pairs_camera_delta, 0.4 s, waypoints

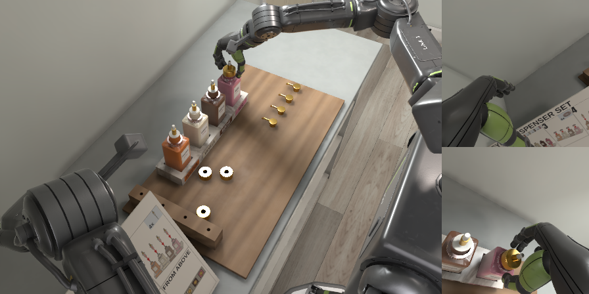R 26 -221 1153, 2 63 78, -72 -53 44, 46, tips 14 16 124, 23 77 125, 7 77 125, -10 40 66, -22 39 59. L -211 128 551, 1 62 78, 86 39 -32, 96, tips 15 12 123, 21 -106 124, 4 -106 125, -13 -107 122, -28 -104 102. Base. Camera 920, -1 -63 -78

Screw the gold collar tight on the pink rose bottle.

R: position x=+0 y=-1 z=+0 rotation rx=-1.0 ry=-24.0 rz=-28.7 grip=+1 thumb thumb_x=+0 thumb_y=+0 thumb_z=+0 ring ring_x=+0 ring_y=+0 ring_z=+0 little little_x=+0 little_y=+0 little_z=+0 | L: position x=+0 y=+0 z=+0 thumb thumb_x=+0 thumb_y=+0 thumb_z=+0 | base forward=+0 left=+0 turn_left=+0.0
